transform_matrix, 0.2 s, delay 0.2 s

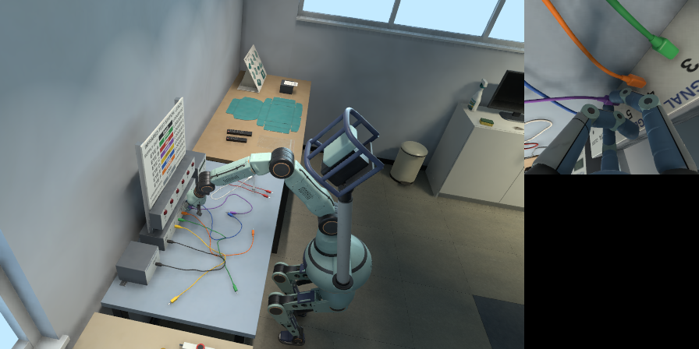R 642 -15 40, 40 -20 -89, 91 -1 41, 17, tips 0 27 104, 9 0 143, -14 2 145. Base. Camera 212 1174 1236, 6 -79 -61, -98 -16 10
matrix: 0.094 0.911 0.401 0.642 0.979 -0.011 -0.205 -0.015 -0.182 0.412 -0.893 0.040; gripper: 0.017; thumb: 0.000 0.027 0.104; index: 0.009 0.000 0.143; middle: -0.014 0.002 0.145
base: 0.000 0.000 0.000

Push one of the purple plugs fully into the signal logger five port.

matrix: 0.105 0.906 0.410 0.647 0.984 -0.156 0.092 -0.019 0.147 0.393 -0.908 0.041; gripper: 0.002; index: 0.000 0.002 0.139; middle: -0.002 0.003 0.141
